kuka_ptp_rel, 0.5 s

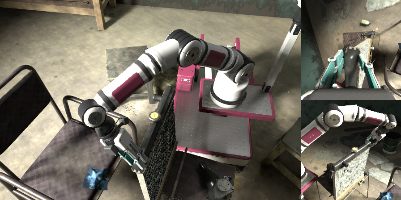R joints 49 48 7 60 21 90 -37, 838 -344 885, 10 51 -86, -15 -84 -52, 42. Torso joints 232. Camera 1231 -218 1696, -63 -12 -77, -17 98 -1

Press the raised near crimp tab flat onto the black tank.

PTP_REL {A1 0.16, A2 0.44, A3 0.17, A4 0.28, A5 0.31, A6 -0.30, A7 -0.24}
GRIP(41.9)
